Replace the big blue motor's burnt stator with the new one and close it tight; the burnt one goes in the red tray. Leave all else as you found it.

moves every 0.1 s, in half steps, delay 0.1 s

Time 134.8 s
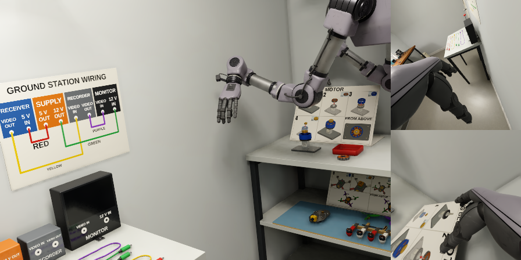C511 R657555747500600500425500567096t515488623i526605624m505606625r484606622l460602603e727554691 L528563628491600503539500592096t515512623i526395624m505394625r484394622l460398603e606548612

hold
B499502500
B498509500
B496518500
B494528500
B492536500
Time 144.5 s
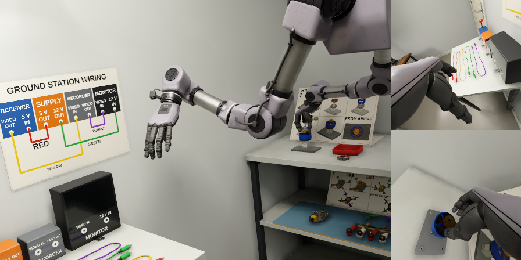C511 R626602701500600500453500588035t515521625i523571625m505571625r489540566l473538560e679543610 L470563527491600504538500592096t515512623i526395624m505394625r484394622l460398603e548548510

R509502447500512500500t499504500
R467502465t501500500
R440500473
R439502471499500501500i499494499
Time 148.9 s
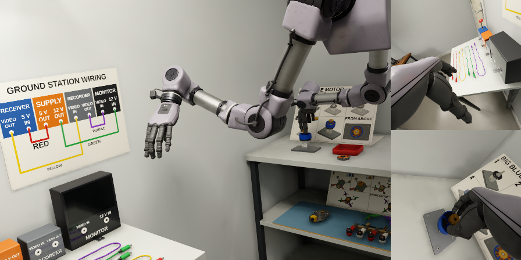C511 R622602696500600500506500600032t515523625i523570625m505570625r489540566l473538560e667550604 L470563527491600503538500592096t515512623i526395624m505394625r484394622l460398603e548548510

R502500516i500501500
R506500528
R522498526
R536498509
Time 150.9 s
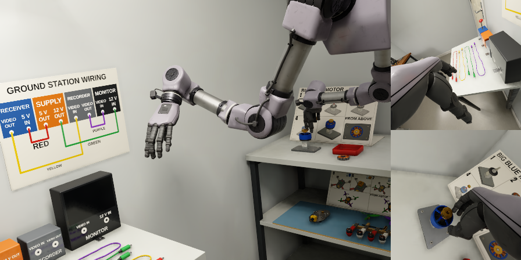C511 R628602693501600500506500600032t513524624i523572626m505571625r489540566l473538560e674549601 L471564527491600503538500592096t515512623i526395624m505394625r484394622l460398603e548548510

R434498503
R432500501
R464502526i500495499
R498502554i500499500m500493499
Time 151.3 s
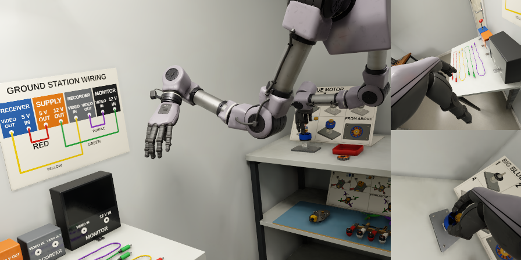C511 R616602695500600500506500600033t515523624i523570625m505573625r489540566l473538560e661551603 L470563527491600503538500592096t515512623i526395624m505394625r484394622l460398603e548548510

R529498545m500498500
R541498515i500501500
R551502496
R557502496
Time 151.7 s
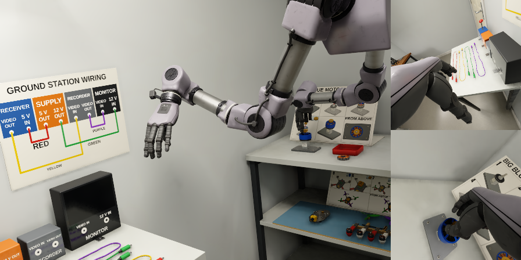C511 R622601700499600500506501600038t521517625i523571625m505570625r489540566l473538560e666549606 L470563526491600503538500592096t515512623i526395624m505394625r484394622l460398603e548548510

R546500472t492506499
R520496447t495510499
R482502452t499504500
R454502487t501500500
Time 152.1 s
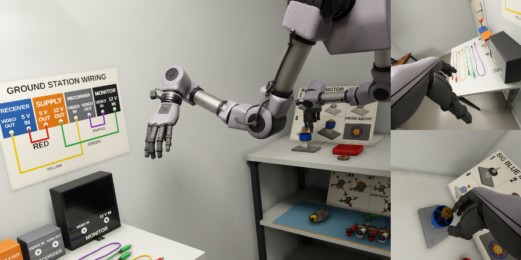C511 R628602693501600500506500600033t513524624i523573626m505570625r489540566l473538560e674549601 L471564527491600503538500592096t515512623i526395624m505394625r484394622l460398603e548548510

R432498504
R431500503i499494499
R464502526
R500502552500500500500i500499500m500494498
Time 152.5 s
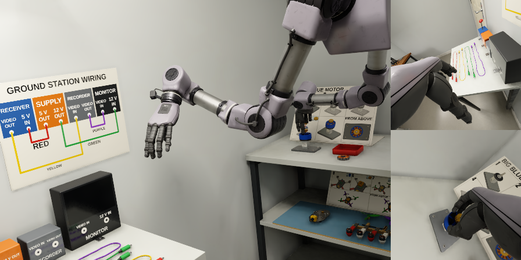C511 R617602695500600500506500600033t515523624i523570625m505572626r489540566l473538560e661551603 L470563527491600503538500592096t515512623i526395624m505394625r484394622l460398603e548548510

R529498545m500498499
R541498515i500501500
R549502498m500501500
R555502495t495502500m500501501
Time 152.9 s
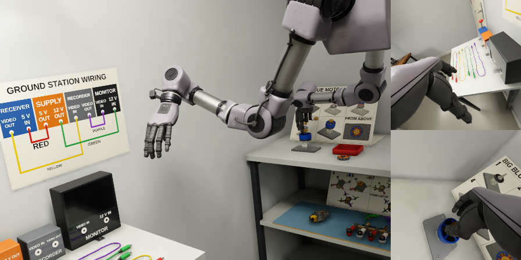C511 R622601700499600500506500600039t521517625i523571625m505570625r489540566l473538560e666549606 L470563526491600503538500592096t515512623i526395624m505394625r484394622l460398603e548548510

R548500471t492507499
R520498447t496511499
R481502454t500503500
R457500489t502500500
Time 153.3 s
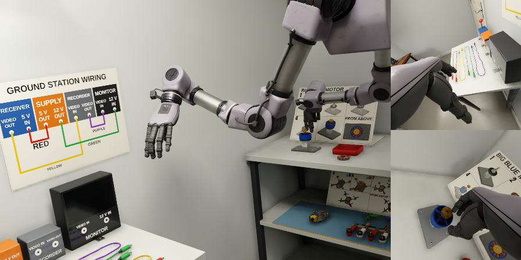C511 R628601693500600500506500600032t513524624i523572625m505571626r489540566l473538560e674549601 L471564527491600503538500592096t515512623i526395624m505394625r484394622l460398603e548548510

R461498518
R481502523i499494500
hold
R500498508i500499500
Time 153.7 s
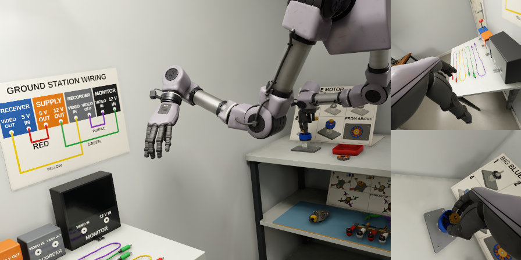C511 R623601697500600500506500600033t515523624i523570626m505571626r489540566l473538560e667550604 L470563527491600503538500592096t515512623i526395624m505394625r484394622l460398603e548548510

hold
Ri500501500
Rt500501500i500498500m500497500
R500500500500498500500t500504500i500495500m500494500
R500500500500496500500m500494500
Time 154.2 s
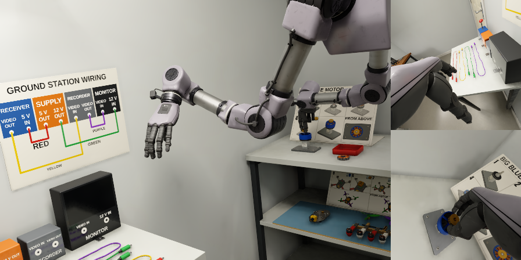C511 R623601697500600500506500600031t515524624i522569625m505570626r489540566l473538560e667550604 L470563527491600503538500592096t515512623i526395624m505394625r484394622l460398603e548548510

R500500500500492500500t500504500i500495500m500494499
R500500500500490500500t500499500i500495500m500494500
R500500500500484500500i500495500m500494500
R500500500500472500500t500505499i500498499m500499499r500500499l500500499
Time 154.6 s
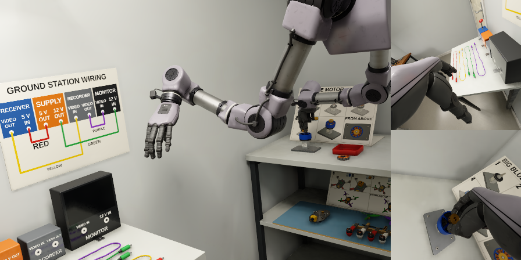C511 R623601697500600500500500600024t515525625i522564626m505563626r489540566l473538560e669549604 L470563527491600503538500592096t515512623i526395624m505394625r484394622l460398603e548548510

R501502499500440500500t501514497i500497498m500497497r500500497l500500498
R501502499500408500500t502520495i500494498m500495497l500500497
R503498500499394501500i499492498m500493497r500500497
R500498500499392501500m500492497r500500497l500500498
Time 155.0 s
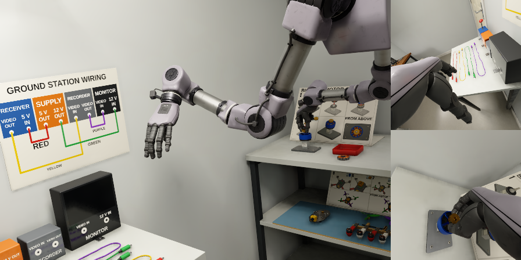C511 R623601696501600500454500589020t515528624i522564625m505563625r489540564l473538557e680544609 L470563527491600503538500592096t515512623i526395624m505394625r484394622l460398603e548548510

R500500500499396501500i499491497r500500497l500500498
R501500501499400501500r500500497l500500498
R501496501500422503500r500501497l500500498
R500494500500458503500
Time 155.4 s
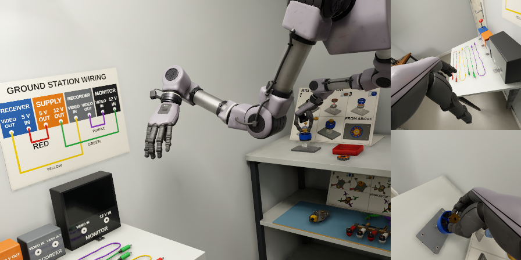C511 R623601696501600500407501537020t516528624i522564625m505562625r489540560l473538555e681535620 L470563527491600503538500592096t515512623i526395624m505394625r484394622l460398603e548548510

R500494500t500516495r500501498l500501498
hold
Rr500501498l500501498
hold
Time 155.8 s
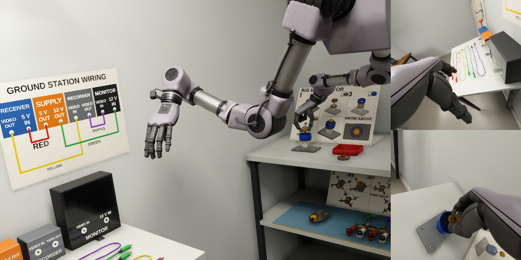C511 R623601696500600500404500527020t515528624i522564625m505562625r488541557l473539553e681535621 L470563527491600503538500592096t515512623i526395624m505394625r484394622l460398603e548548510

hold
Rr500501499l500501499
hold
R501498501
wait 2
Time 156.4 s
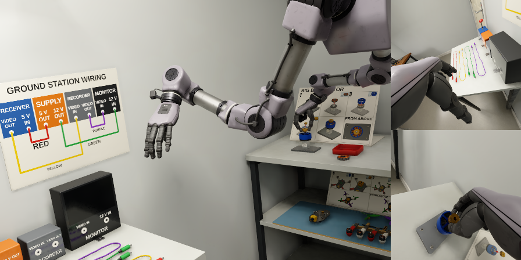C511 R623600696500600500404500528020t515528624i522564625m505562625r488543555l472540551e681535621 L470563527491600503538500592096t515512623i526395624m505394625r484394622l460398603e548548510

hold
R499484501
R493472499
R470472488500502500500
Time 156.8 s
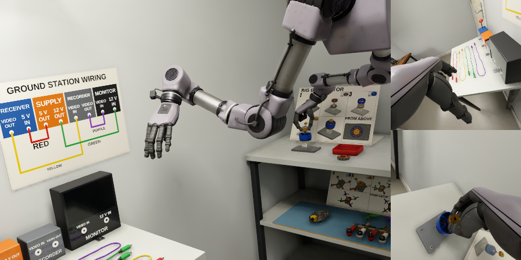C511 R622597697500600500404500528020t515528624i522564625m505563625r488543555l472540551e682534621 L470563527491600503538500592096t515512623i526395624m505394625r484394622l460398603e548548510

R444490471500504500500
R424516463500506500500
R422540463500506500500
R433566469500508500500
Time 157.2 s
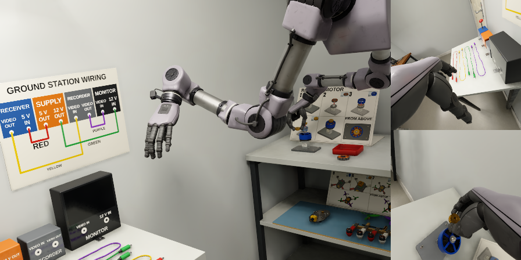C511 R609600690500600500405500531020t515528624i522564625m505563625r488543555l472540551e674541616 L470563527491600503538500592096t515512623i526395624m505394625r484394622l460398603e548548510

R449582476500508500500
R467588485500506500500
R481578493500506500500
R494560497
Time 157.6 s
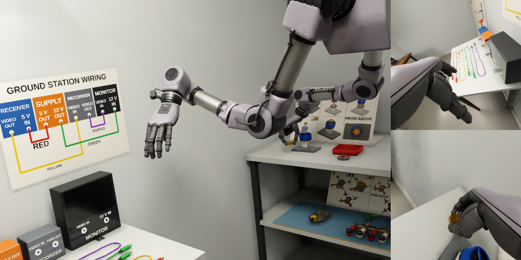C511 R601616687500600499407500536020t515528624i522564625m505563625r488543555l472540551e661546612 L470563527491600503538500592096t515512623i526395624m505394625r484394622l460398603e548548510

R499542499
R500526500
R500516500
R501510499t502516496
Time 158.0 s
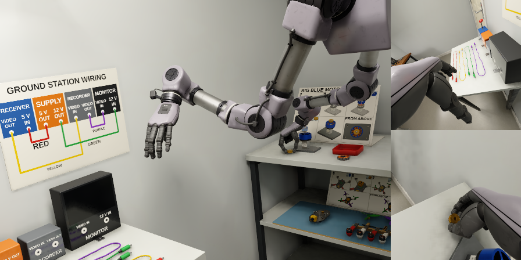C511 R601623686500600499407500536020t515528624i522564625m505563625r488543555l472540551e657546612 L470563527491600503538500592096t515512623i526395624m505394625r484394622l460398603e548548510

hold
hold
hold
R500500500
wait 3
Rt501510498i500495499m500496499
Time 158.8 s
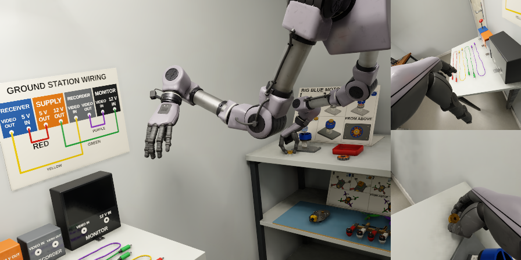C511 R601623686500600500407500536020t515528624i522564625m505562625r488543555l472540551e657546612 L470563527491600503538500592096t515512623i526395624m505394625r484394622l460398603e548548510

R500502500500498500500t500502500i500499500m500499500
Rt500499500i500501500m500501500
R503502500500498500500
R503502500500498500500t500499500i500501500
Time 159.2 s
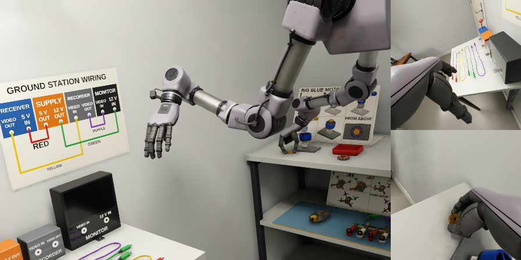C511 R601623687500600500406500535023t515527624i522566625m505564625r488543555l472540551e657546612 L470563527491600503538500592096t515512623i526395624m505394625r484394622l460398603e548548510

R503502500500496500500t500499500m500501500
Rt500495500i500504500m500504500
R501498499t499491500i501509500m500511500r500498504l500499503
R500482497504500499500t499487500i501514500m500513500r500497506l501498505
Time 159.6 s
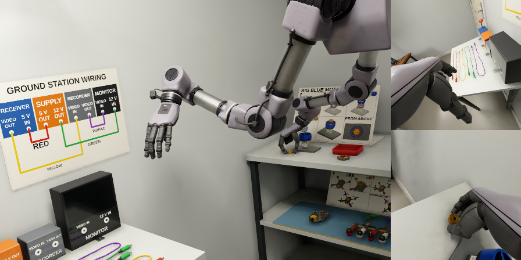C511 R601623687500600500406500534032t515522624i523570625m505569625r488542556l472539552e657546613 L470563527491600503538500592096t515512623i526395624m505394625r484394622l460398603e548548510

R499458499508500497500t500488500i501513500m500512500r500497507l501498506
R503428500520500494500t500490500i501510500m500510500r500499506l500499505
R507406501530502490500t500491500i501508500m500510500r500500504
R516396501535502487500t500491500i501509500m500510500l500500502
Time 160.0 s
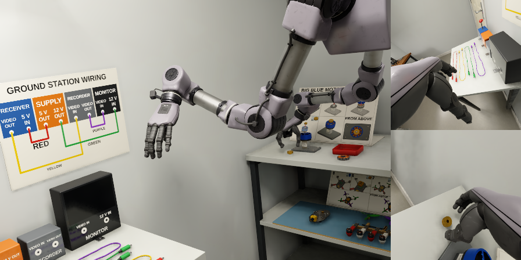C511 R602610687505599512406500534061t515508624i524585625m505584625r489540565l473537558e665548607 L470563527491600504538500592096t515512623i526395624m505394625r484394622l460398603e548548510

R528398508538502487500t500493500i501507500m500508500r500500501
R551412519539502485500r500500501
R567436526539502485500i500502500
R576480531536502485500
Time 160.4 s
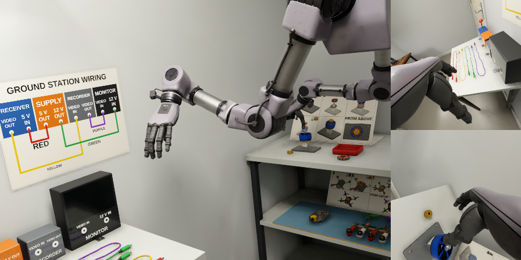C511 R612592691515591538407500536075t515501624i525592625m505592625r489540566l473537559e679547603 L470563527491600504538500592096t515512623i526395624m505394625r484394622l460398603e548548510

R571520530532502487500
R548540519524502490500
R524536509517500494500
R506522503508500497500
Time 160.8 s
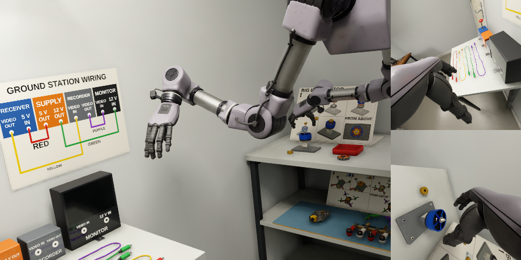C511 R622597696521582553407500537076t515501624i525592626m505592625r489540566l473537559e684547599 L470563527491600503538500592096t515512623i526395624m505394625r484394622l460398603e548548510

R503510500504500499500
hold
R500500500
hold
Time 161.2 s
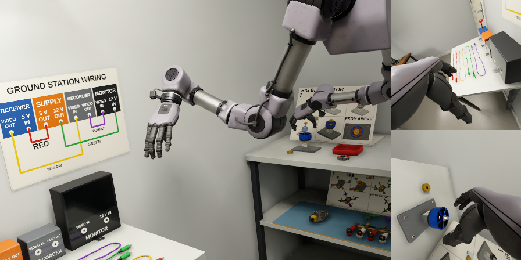C511 R622598696522581555407500537076t515501624i525592626m505592625r489540566l473537559e683548598 L470563527491600503538500592096t515512623i526395624m505394625r484394622l460398603e548548510

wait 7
R499522499t500504500i500497500m500497500
R499542499t500505500i500496500m500495500
R499548496t500505500i500495500m500495500
R500538500t500505500i500495500m500495500
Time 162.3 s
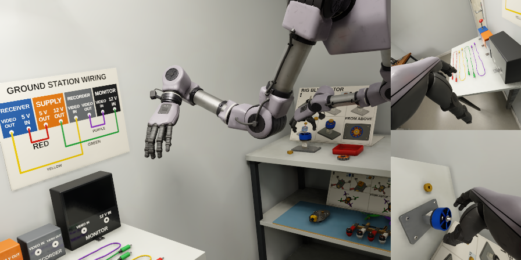C511 R622603696522581555407500537069t515505624i524589625m505588625r489540566l473537559e680549597 L470563527491600503538500592096t515512623i526395624m505394625r484394622l460398603e548548510

R500526500t500505500i500495500m500495500
R500514500t500504500i500495500m500495500
R500506500t500504500i500495500m500495500
Rt500504500i500495500m500495500
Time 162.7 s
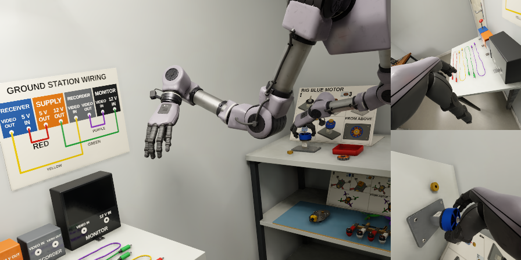C511 R622608696522581555407500537057t515510624i524583625m505582626r489540566l473537559e678550596 L470563527491600503538500592096t515512623i526395624m505394625r484394622l460398603e548548510

Rt500504500i500495500m500495500
Rt501500500i500499500m500499500
Rt501507500i500498500m500497499r500500499l500500499
Rt501515498i500495499m500495498r500500497l500500497
Rt501519498i499492499m500492498
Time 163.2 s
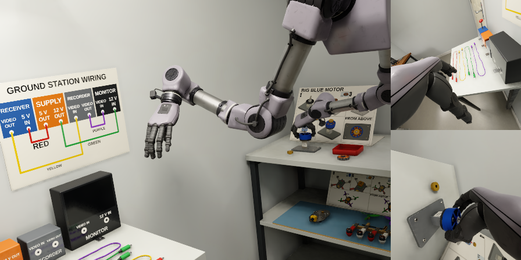C511 R622608696522581555407500537053t515512624i523580626m505579625r489540565l473537559e678550596 L470563527491600503538500592096t515512623i526395624m505394625r484394622l460398603e548548510

Rr500500497l500500497
Rt501518498i499490499m500490498r500500497l500500498
Rr500500497l500500498
R500496500r500500497l500500498
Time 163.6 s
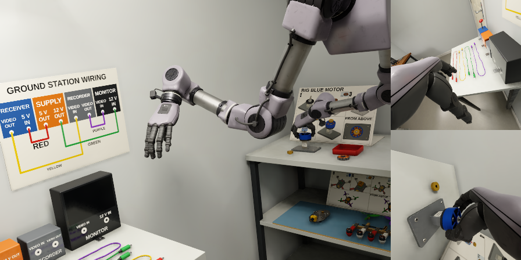C511 R622608696522581555407500537051t514513624i523579625m505578625r489540561l473537555e678550596 L470563527491600503538500592096t515512623i526395624m505394625r484394622l460398603e548548510

R500482500
R500462500m500491498r500501497l500501498
R500442497
R500434489500502500500
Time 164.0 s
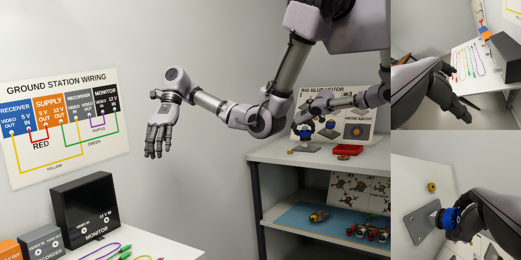C511 R622601695522581555407500537051t514513624i523579625m505578625r488541557l473538553e681549597 L470563527491600503538500592096t515512623i526395624m505394625r484394622l460398603e548548510

R501452462500506500500r500501499l500501499
R503484433500510500500
R504522412500510500500
R504544409500512500500r500502499l500501499
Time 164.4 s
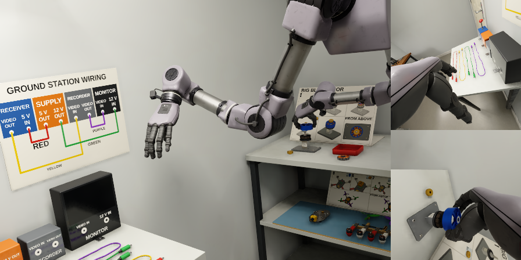C511 R623597684525581554409500542051t514513624i523579625m505578625r488542556l472539552e687550589 L470563527491600503538500592096t515512623i526395624m505394625r484394622l460398603e548548510

R504562415500512500500
R503574422500512500500
R503580442500510500500
R502580458500510500500
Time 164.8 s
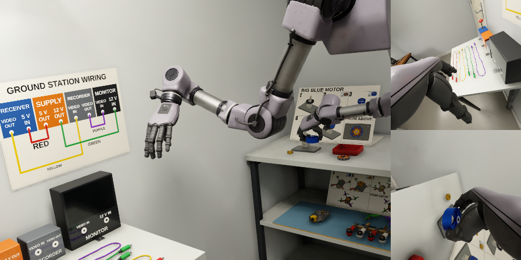C511 R624611668529581551413500549051t514513624i523579625m505578625r488543555l472540551e682554573 L470563527491600503538500592096t515512623i526395624m505394625r484394622l460398603e548548510

R501562479
R498546490499504501500
R500528500
R500518500
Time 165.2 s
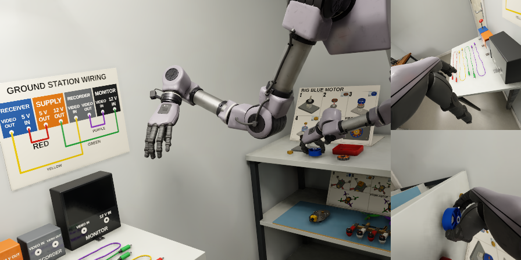C511 R624621665530581550415500552051t514513624i523579625m505578625r488543555l472540551e678556570 L470563527491600503538500592096t515512623i526395624m505394625r484394622l460398603e548548510

R501510499
R500504500
hold
hold
R500500500500500500500
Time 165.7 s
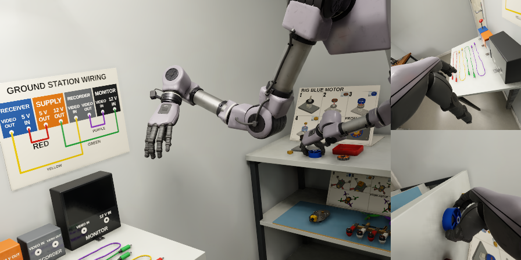C511 R624622665530581550415499552051t514512625i523579625m505578625r488543555l472540551e678556570 L470563527491600503538500592096t515512623i526395624m505394625r484394622l460398603e548548510

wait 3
R500502500t501512499i500495500m500495499
R503502500500498497500t500502500i500499500m500499500
Rt500499500i500501500m500501500
R503504500499496499500
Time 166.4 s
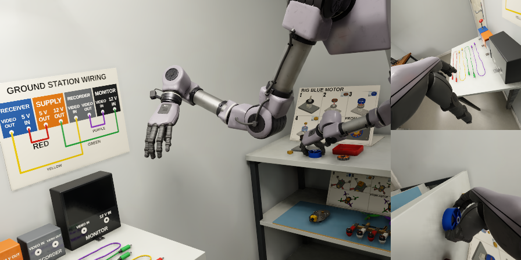C511 R624622665530581551414500551054t514511625i523580625m505579625r488543555l472540551e678556570 L470563527491600503538500592096t515512623i526395624m505394625r484394622l460398603e548548510

Rt500499500i500501500m500501500
R501500499i500502500m500501500
R501486499t500497500i501506500m500504500
R500468503t500494500i501510500m500508500r500498504l500499503
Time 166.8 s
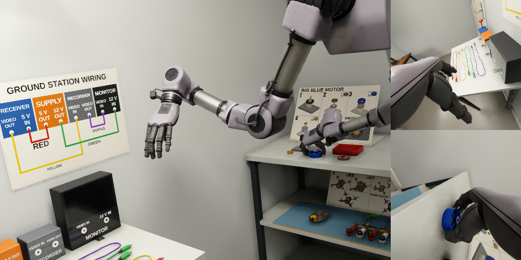C511 R624622665529581551414500550057t514509625i524582625m505581625r488543555l472540551e679555570 L470563527491600503538500592096t515512623i526395624m505394625r484394622l460398603e548548510

R499444518503498500500t501495500m500508500r500497506l500499504
R499430535504496501500i500504500r500497507l500499504
R497426558506496503500r500499506l500499505
R496434574507498504500m500501500r500500504
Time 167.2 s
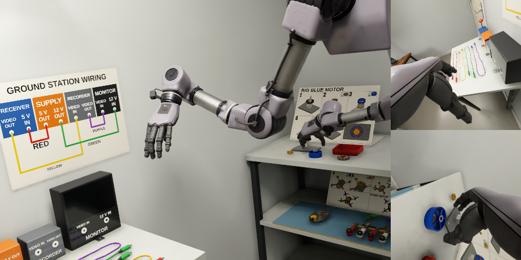C511 R624609672527580553412498548070t515504625i524590625m505589625r489540563l473538556e683554575 L470563527491600503538500592096t515512623i526395624m505394625r484394622l460398603e548548510

R495444586507498504500l500499503
R497452589506498503500r500500501
R496464582506498503500
R497476567506498503500r500500501
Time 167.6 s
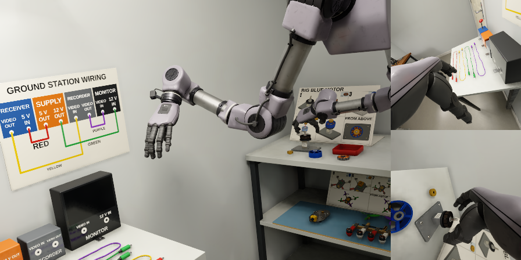C511 R623599689525578557412494547070t515504625i524590625m505589625r489540565l473538559e683551590 L470563527491600504538500592096t515512623i526395624m505394625r484394622l460398603e548548510

R497492547503498503500
R498502531
R499506513
hold
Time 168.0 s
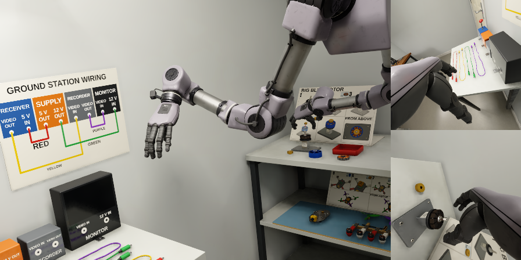C511 R622598696523578558412492546070t515504625i524590625m505589625r489540566l473538559e681550595 L470563527491600503538500592096t515512623i526395624m505394625r484394622l460398603e548548510

hold
hold
R500500500
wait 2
Rm500499500
Rt500496500i500504501m500489498
Rt500491500i501510501m500466482
Rt500487499i501513499m500460463
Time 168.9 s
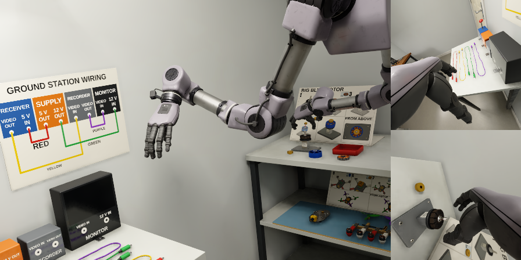C511 R622598696523578558412492546070t515502625i525593626m505581624r489540566l473538559e681550595 L470563527491600503538500592096t515512623i526395624m505394625r484394622l460398603e548548510

Rt500488498i501509498m500470459
Rm500488472
hold
Ri500501500m500499494
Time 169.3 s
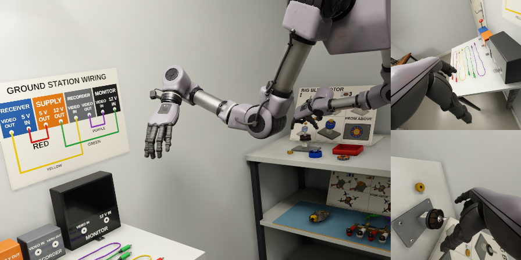C511 R622598696523578558412492546070t515488623i526604624m505543579r489540566l473538559e681550595 L470563527491600503538500592096t515512623i526395624m505394625r484394622l460398603e548548510

Rm500501496
Rm500501497
hold
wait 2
R501522499500490500500t500507502i499495501
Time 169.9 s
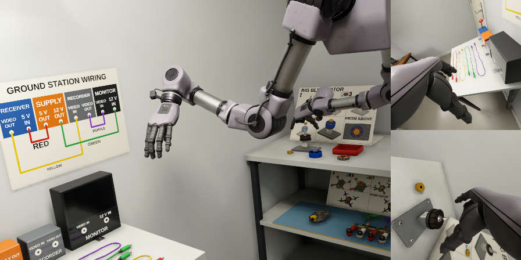C511 R622598696523578558412492546072t515488623i526605625m505544574r489540566l473538559e681550595 L470563527491600503538500592096t515512623i526395624m505394625r484394622l460398603e548548510

R501542499500482500500t500510502i499492501
R504546499500478500500t500513501i499490501
R501534501501480501500t500512500i499490500
R501524501501486501500t500510500i499490500
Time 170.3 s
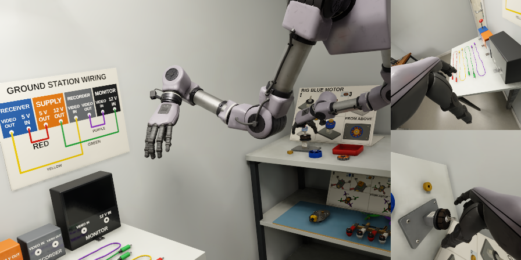C511 R622605696516578561407492535054t515500625i525595626m505544574r489540566l473538559e681550595 L470563527491600503538500592096t515512623i526395624m505394625r484394622l460398603e548548510

R500516500500494500500t500510500i499490500
Rt500510500i499490500
Rt500511500i499490500
R500500500t500510500i499489500
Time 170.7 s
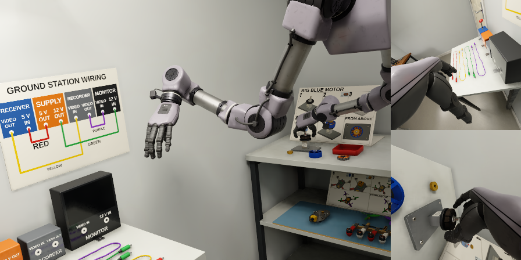C511 R622608696513578562405492531035t515513625i524581626m505544574r489540566l473538559e681550595 L470563527491600503538500592096t515512623i526395624m505394625r484394622l460398603e548548510

Rt500508500i499489500
Rt500495500
Rt501502499i500494499m500500499r500500499
Rt501512498i499490497m500500497r500500497l500500498
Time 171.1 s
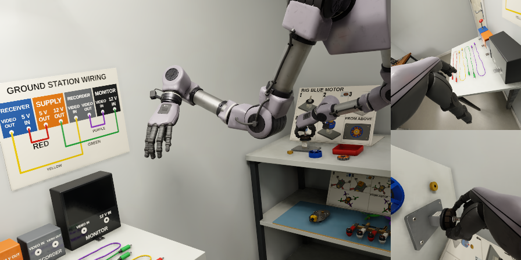C511 R622608696513578562405492531030t515513625i523573626m505544574r489540566l473538559e681550595 L470563527491600503538500592096t515512623i526395624m505394625r484394622l460398603e548548510

Rt502519497i499486496
Rm500500497r500500497l500500497
Rt502519497i499482496m500500497r500500497
R500490500m500500497r500500497l500500498
